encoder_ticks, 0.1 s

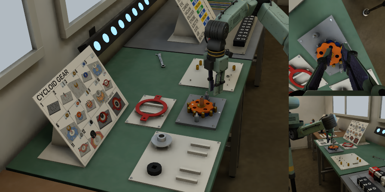R joints 71 107 -76 132 112 -88 21, 563 -5 103, 0 0 -100, -67 74 0, 25. Torso joints 569. Base. Camera 679 1383 912, 10 -85 -52, -99 -8 -6
2852,3266,1180,3551,3317,1042,2289,25,569,0,0,2048

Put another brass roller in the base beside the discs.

2925,3246,1187,3521,3308,1011,2191,24,568,0,0,2048
